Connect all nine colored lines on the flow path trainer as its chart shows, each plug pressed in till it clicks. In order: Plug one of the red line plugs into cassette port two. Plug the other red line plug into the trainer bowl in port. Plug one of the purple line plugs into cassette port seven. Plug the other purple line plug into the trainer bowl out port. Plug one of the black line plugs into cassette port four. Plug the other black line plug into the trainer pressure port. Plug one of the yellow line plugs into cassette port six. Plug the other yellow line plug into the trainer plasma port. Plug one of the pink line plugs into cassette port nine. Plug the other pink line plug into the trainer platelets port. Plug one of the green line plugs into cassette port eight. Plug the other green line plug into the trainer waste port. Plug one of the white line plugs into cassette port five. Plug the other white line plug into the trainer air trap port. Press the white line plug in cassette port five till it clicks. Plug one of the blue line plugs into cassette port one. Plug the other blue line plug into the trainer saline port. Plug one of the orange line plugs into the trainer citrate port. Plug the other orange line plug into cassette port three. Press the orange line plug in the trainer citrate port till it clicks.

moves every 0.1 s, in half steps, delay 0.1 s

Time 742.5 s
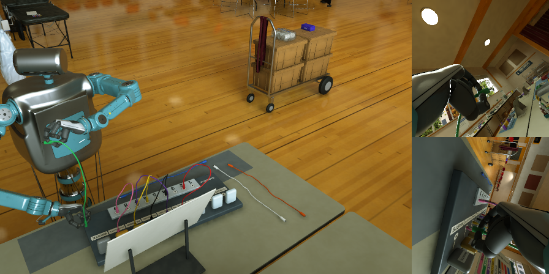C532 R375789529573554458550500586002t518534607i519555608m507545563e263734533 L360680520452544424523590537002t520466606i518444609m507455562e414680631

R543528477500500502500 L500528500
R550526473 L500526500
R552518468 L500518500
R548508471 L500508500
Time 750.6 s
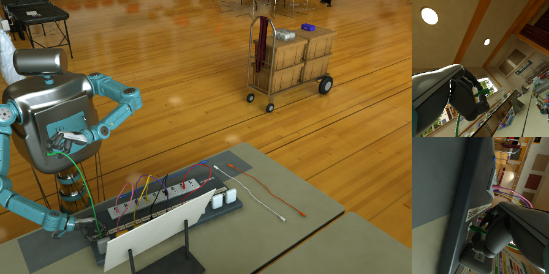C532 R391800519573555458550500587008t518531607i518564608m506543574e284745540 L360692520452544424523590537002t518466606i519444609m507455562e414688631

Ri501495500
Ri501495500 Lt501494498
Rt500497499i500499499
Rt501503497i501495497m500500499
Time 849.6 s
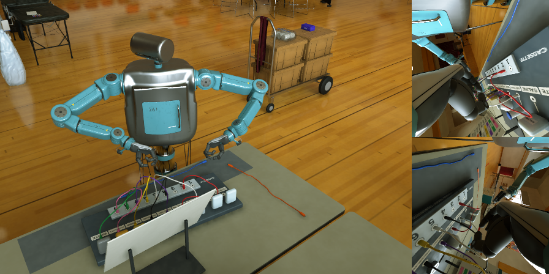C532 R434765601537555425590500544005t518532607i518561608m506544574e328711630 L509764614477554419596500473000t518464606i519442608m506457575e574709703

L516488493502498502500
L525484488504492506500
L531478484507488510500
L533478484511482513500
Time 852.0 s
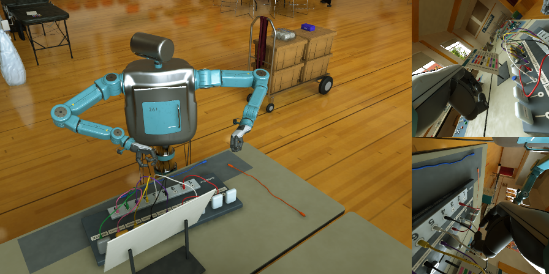C532 R434765601537555425590500544005t518532607i518561608m506544574e328711630 L538743600494589455548542577000t518464606i519442608m506457575e575695706

L521486489513474515500
L518490493511482511500
L512492495507488510500
hold
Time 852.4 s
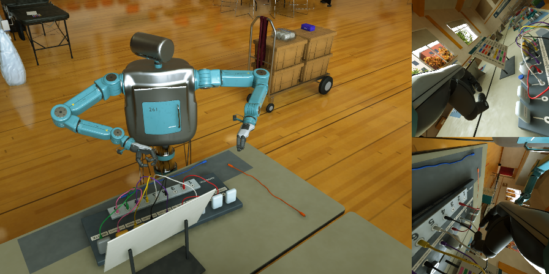C532 R434765601537555425590500544005t518532607i518561608m506544574e328711630 L542741598491592462530539587000t518464606i519442608m506457575e575694705

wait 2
L500500500
hold
R502496494
R503488486
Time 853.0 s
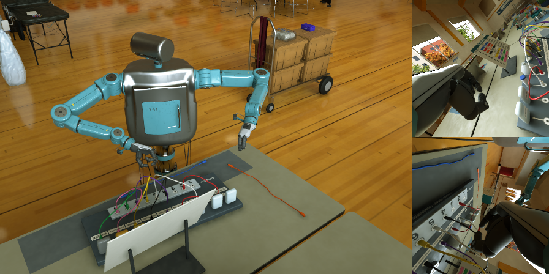C532 R434765601537555425590500544005t518532607i518561608m506544574e328711630 L543740598489593464526538589000t518464606i519442608m506457575e575694705

R506480478504504500500
R508474471508510499500
R508470471514516497500
R508470475520520495500
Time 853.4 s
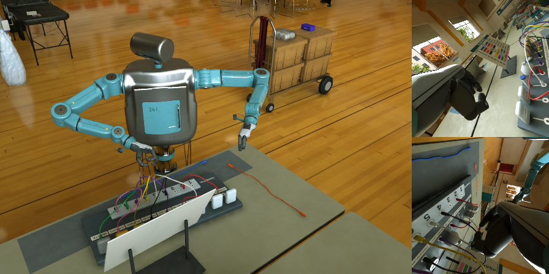C532 R435760596534557426592497540005t518532607i518561608m506544574e329707628 L543740598489593464526538589000t518464606i519442608m506457575e575694705

R507472480526524494500
R505476484528526494500
R505478488528528494500
R505478490526528494500t500499500i500501500
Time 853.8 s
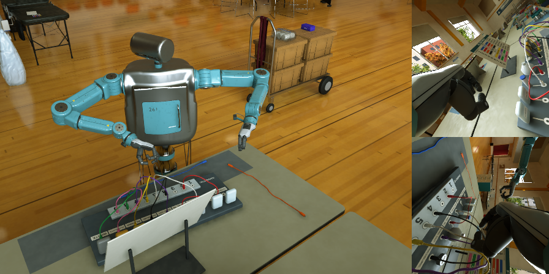C532 R436755592524570432597488522005t518532607i518561608m506544574e332704624 L543740598489593464526538589000t518464606i519442608m506457575e575694705

R505478492526528494500t499493500i499507500
R504476494528526494500
R504476496528526494500
R504478498526528494500
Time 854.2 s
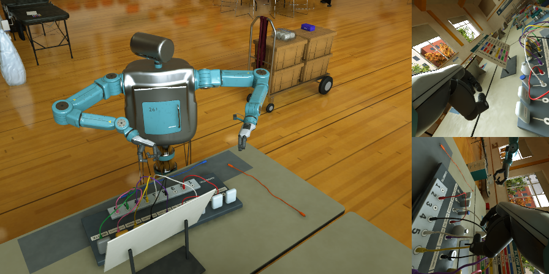C532 R437751591515581443598482499014t517527606i517568608m506544574e335701622 L543740598489593464526538589000t518464606i519442608m506457575e575694705

R502478498526528494500
R502478500528526494500e511482489
R500478500528528494500e511478489
R500478502528528494500
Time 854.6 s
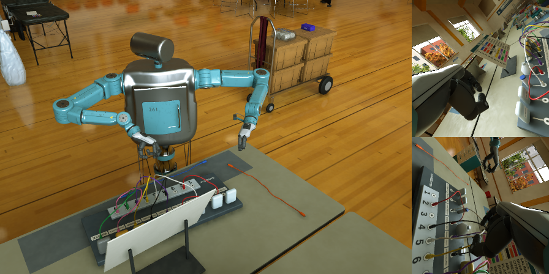C532 R437747591509589456596480479015t517526606i517568608m506544574e337698619 L543740598489593464526538589000t518464606i519442608m506457575e575694705

R500478504526528494500
R498480504526526494500
R494482506528526494500
R490484507528528494500
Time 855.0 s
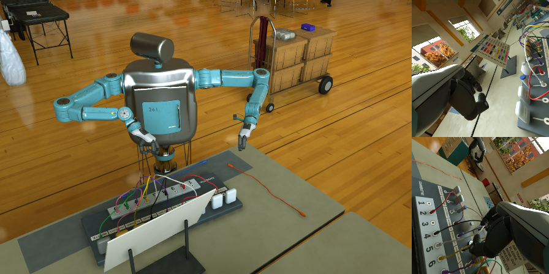C532 R436743593506597475587483454015t517526606i517568608m506544574e339695618 L543740598489593464526538589000t518464606i519442608m506457575e575694705

R490486505528528494500
R488488503528526494500
R486490499526526494500
R486492495526528494500
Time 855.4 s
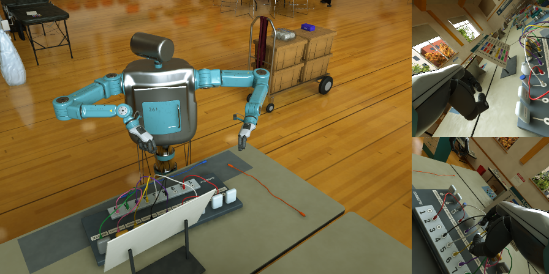C532 R434740595507600494575491435015t517526606i517568608m506544574e339694618 L543740598489593464526538589000t518464606i519442608m506457575e575694705

R488492495526526494500
R490494495524522496500
R494496496516516497500
R496498496510510497500
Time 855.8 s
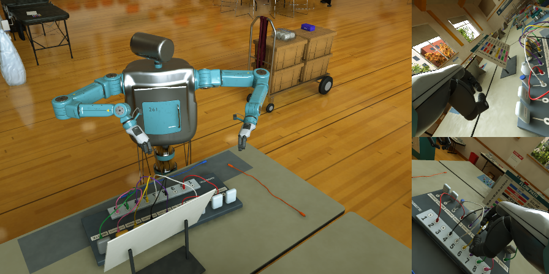C532 R432738594511599509563500423015t517526606i517568608m506544574e338693618 L543740598489593464526538589000t518464606i519442608m506457575e575694705

R498498498506506500500
hold
R500500500
hold
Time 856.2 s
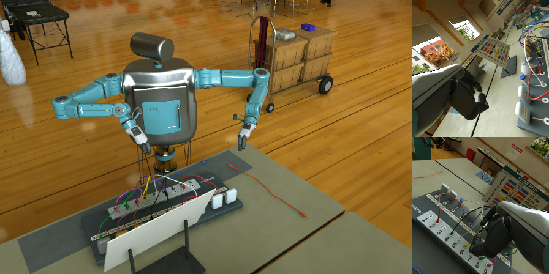C532 R431738594512598513559504420015t517526606i517568608m506544574e338693618 L543740598489593464526538589000t518464606i519442608m506457575e575694705

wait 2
B499501500
B492505501
B482512501
B471519501
B462525502
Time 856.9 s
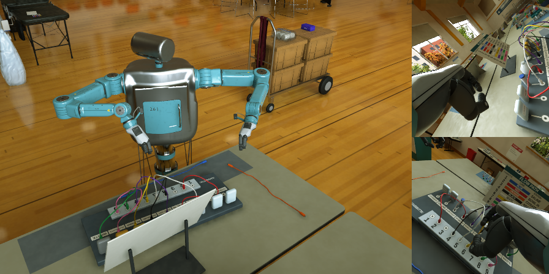C532 R432738596512598514559504420015t517526606i517568608m506544574e340693622 L544740599489593464526538589000t518464606i519442608m506457575e577694709

B454529502
B450532502
B448534502
B449534503
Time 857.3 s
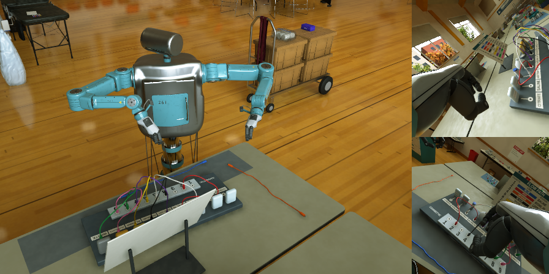C532 R443738618512598513560504420015t517526606i517568608m506544574e350693642 L555740623489593464526538589000t518464606i519442608m506457575e586694730

B452531503
B458527502
B466522501
L498500496502498500500 B476516501
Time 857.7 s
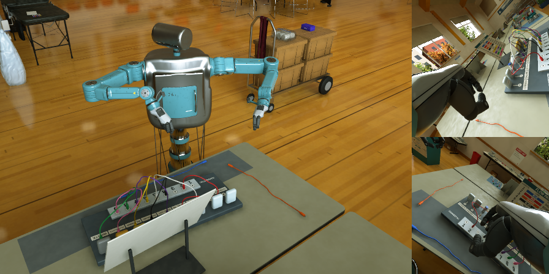C532 R455738642511598513561504420015t517526606i517568608m506544574e361693664 L566740647489592463525538589000t518464606i519442608m506457575e597694754

B487509501
hold
hold
hold
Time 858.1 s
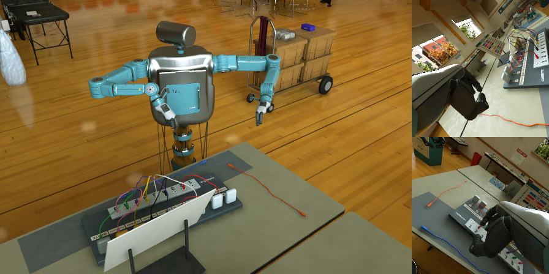C532 R458738649511598513561504421015t517526606i517568608m506544574e364693672 L570740655490593464524538590000t518464606i519442608m506457575e600694762

hold
hold
hold
hold
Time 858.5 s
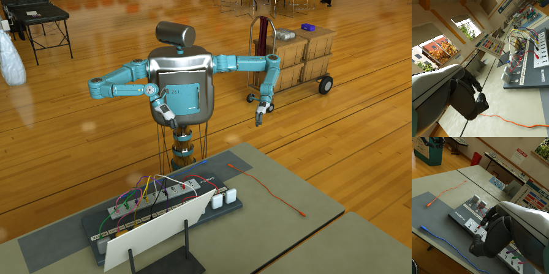C532 R458738649512598513561504421015t517526606i517568608m506544574e364693671 L570740654490593464524537590000t518464606i519442608m506457575e600694761

R508506505
R519516513
R538530523
R552544531
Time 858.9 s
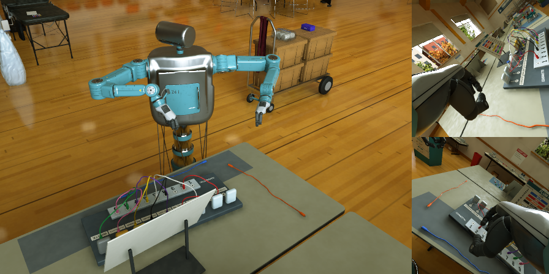C532 R460739650512598513561504421015t517526606i517568608m506544574e366694670 L570740654490593464524537590000t518464606i519442608m506457575e600693762

R567556540500502500500
R575562547
R580564549500504500500
R580566549e589548480
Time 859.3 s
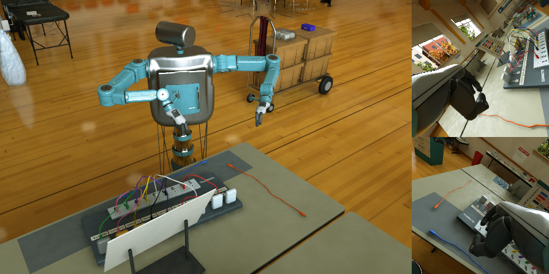C532 R471749657511598514560504420015t517526606i517568608m506544574e379701665 L570740654490593464524537590000t518464606i519442608m506457575e600694762

R578568549e592550490
R573570545498502498500e584552498
R561576538
R546584529
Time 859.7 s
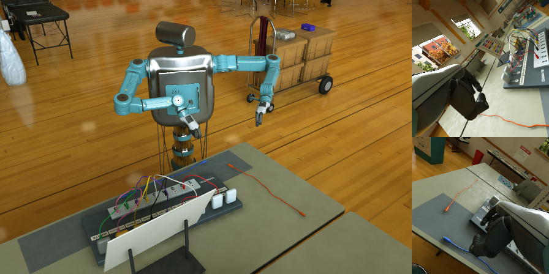C532 R489765668512598513558504419016t517526607i517568608m506544574e398712662 L570740654490593464524537590000t518464606i519442608m506457575e600693762

R525596518500500500500
R511604507e514556525
R502604502e506550524
R500594500e504546524
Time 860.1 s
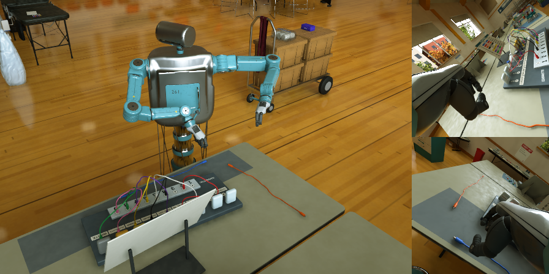C532 R496785672512598513558504419016t517526607i517568608m506544574e405724666 L570740654490593464524537590000t518464606i519442608m506457575e600693762

R498574500e503538520
R500552500e503524516
R500530500
R500514500
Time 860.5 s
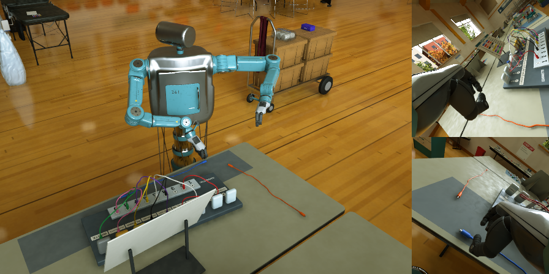C532 R496800672512598513558504419016t517526607i517568608m506544574e407732671 L570740654490593464524537590000t518464606i519442608m506457575e600694762

hold
R500502500
hold
hold
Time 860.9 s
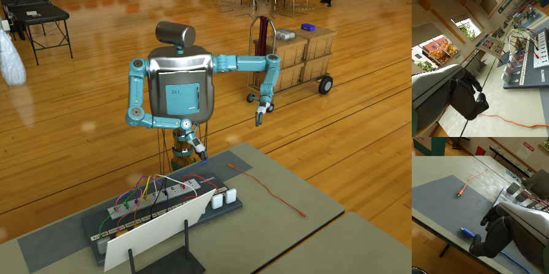C532 R496803672512598513558503419016t517526607i517568608m506544574e407733671 L570740654490593464524537590000t518464606i519442608m506457575e600693762

hold
R504510504500502500500
R509522507
R511534509500502500500
R511540507500504500500
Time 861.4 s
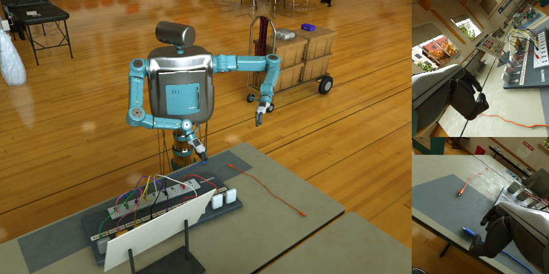C532 R497805673512598513558504418016t517526607i517568608m506544574e408735673 L570740654490593464524537590000t518464606i519442608m506457575e600693762

R506540506
R504532504
R500522502
R500512500
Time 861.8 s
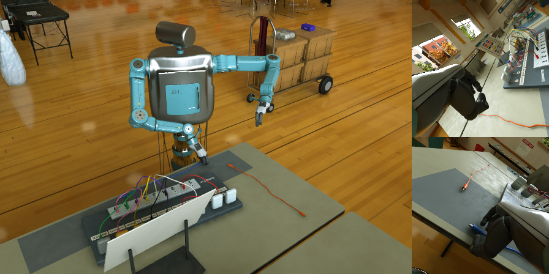C532 R498813674512598513556504417016t517526607i517568608m506544574e410739676 L570740654490593464524537590000t518464606i519442608m506457575e600693762

R500506500
R500504500
hold
Rt501503500i500498501
Rt501505500i501496501
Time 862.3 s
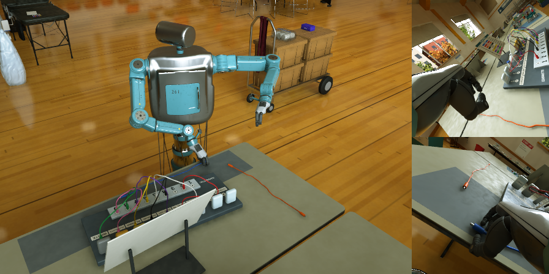C532 R499814674513598512556503417015t517526607i517568607m506544574e411740677 L570740654490593464524537590000t518464606i519442608m506457575e600693762

Ri501495501
Rt500503500i500495500
Ri500495500
Rt500502500i500495500
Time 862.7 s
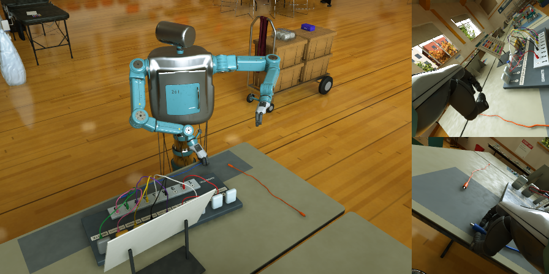C532 R499814674513598512556503417009t518530607i518563608m506544574e411740677 L570740654490593464524537590000t518464606i519442608m506457575e600693762

Rt500502500i500496501
Rt500503500i500496501
Rt500501500i500500501
Rt500501499i500499499m500500499
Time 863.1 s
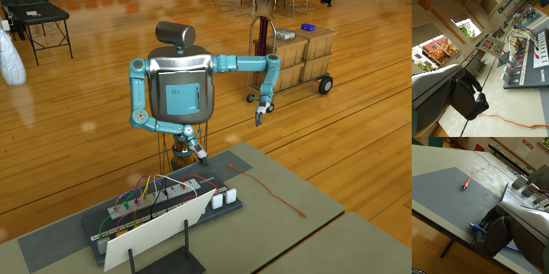C532 R499814674513598512556503417004t518532607i518558608m506544574e411740677 L570740654490593464524537590000t518464606i519442608m506457575e600693762

Rt501503498i501497498m500500497
Rt501504497i501495497
R498502500502500500500m500500497
R500502500506500494500t500505498i501495498m500500497e492498497
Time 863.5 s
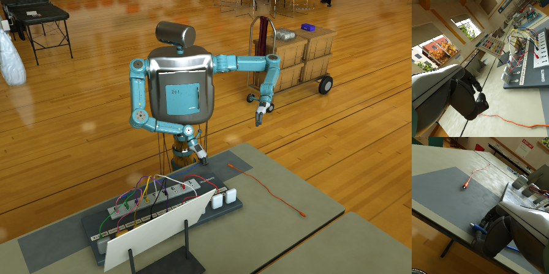C532 R499814674513598512556503417002t518534606i519557607m506544572e411740677 L570740654490593464524537590000t518464606i519442608m506457575e600693762

R500502500509500485500m500500497
R498502500514502477500m500500497
R498502500520502471500m500500497
R498504500524502466500
